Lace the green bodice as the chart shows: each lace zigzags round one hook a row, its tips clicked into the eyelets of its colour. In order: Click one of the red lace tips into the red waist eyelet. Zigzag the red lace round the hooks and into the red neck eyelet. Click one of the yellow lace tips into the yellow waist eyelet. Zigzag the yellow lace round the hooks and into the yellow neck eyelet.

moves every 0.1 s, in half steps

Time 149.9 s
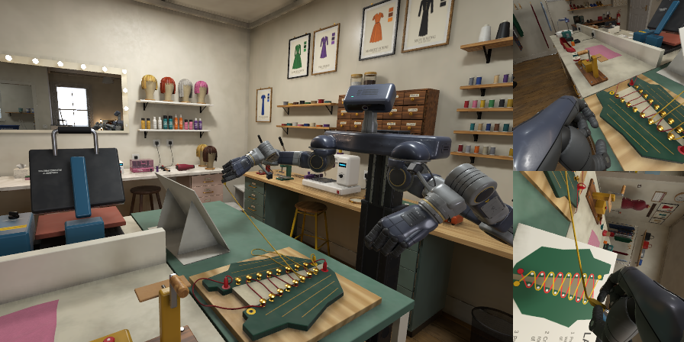C510 R463559542416552516482501402000t518537606i519557607m506545563r490543556l478542551e520545634 L573571410478587545590500543010t517471607i517435608m507457574r490459566l479461559e668562432

R451450581501512510500e536480539
R449450581501514510500e535480535 Le498502496
R449450581501516512500e531488529
R449452579501516512500e526488522
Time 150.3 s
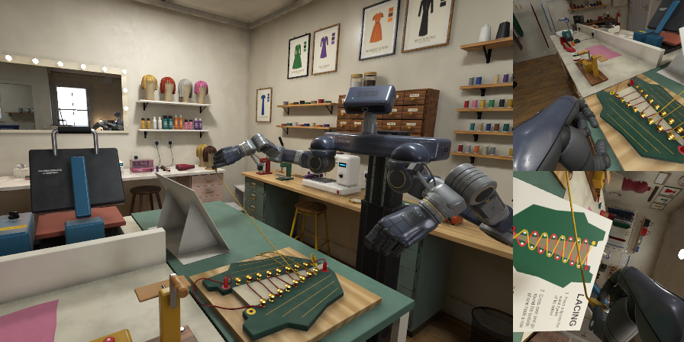C510 R451548560415546525471500404000t518537606i519557607m506545563r490543556l478542551e528541642 L573571410479587545590500543010t517471607i517435608m507457574r490459566l479461559e668562432

R449454581501516512500e526490522
R447456581501514510500e524494520
R445456583501510508500e522492516
R445458583501508508500e517490511
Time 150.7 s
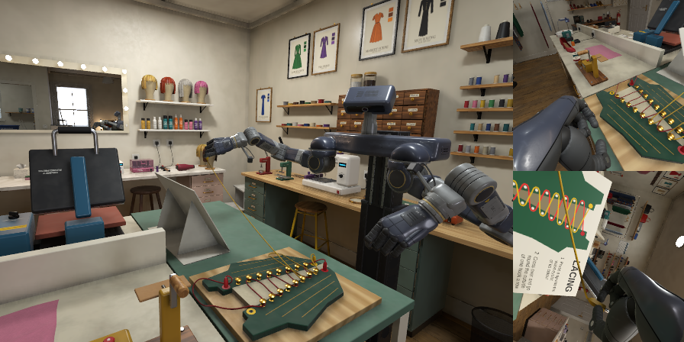C510 R439538578415540534463498407000t518537606i519557607m506545563r490543556l478542551e533539646 L573571410479587545590500543010t517471607i517435608m507457574r490459566l479461559e668562432

R445460583501510508500e513494509
R445462583501510508500e509492505
R445464583501510508500
R445466583501510508500
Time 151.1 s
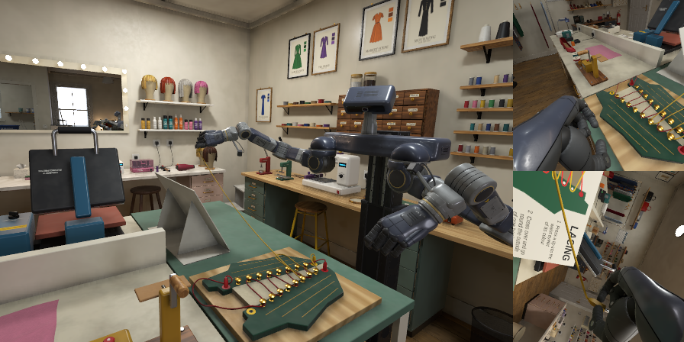C510 R426530597415535540456497410000t518537606i519557607m506545563r490543556l478542551e536537647 L573571410479587545590500543010t517471607i517435608m507457574r490459566l479461559e668562432

R443464581499510508500
R443462581499510508500e489488491
R443464583501510510500
R445464583503510510500
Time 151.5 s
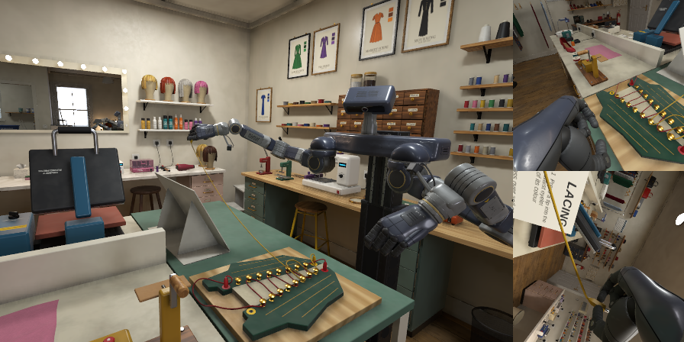C510 R413522615417530547449494414000t518537606i519557607m506545563r490543556l478542551e533535645 L573571410479587545590500543010t517471607i517435608m507457574r490459566l479461559e668562432

R445464581501512508500
R447466579501512508500
R451466575501510508500e469486471
R457470562501506506500
